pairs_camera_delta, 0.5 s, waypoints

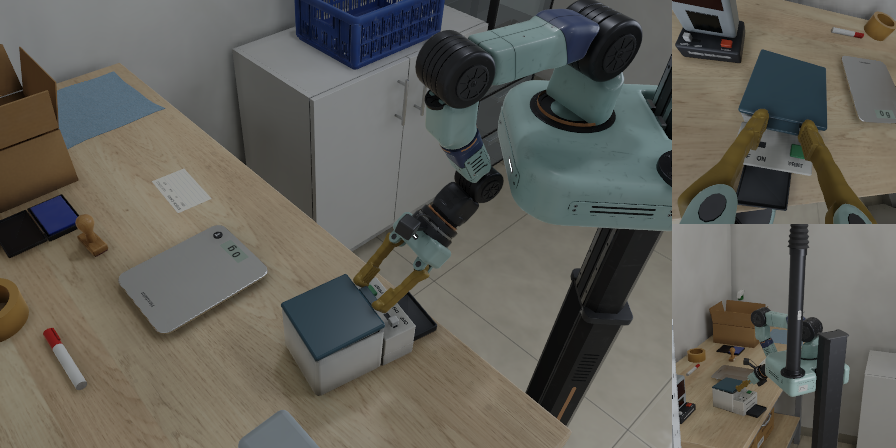R 58 100 887, -66 73 19, -48 -60 64, 39. Camera 796, 1 -73 -68

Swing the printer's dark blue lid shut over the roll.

position x=+0 y=+10 z=+7 rotation rx=+0.3 ry=+0.3 rz=-0.3 grip=-8
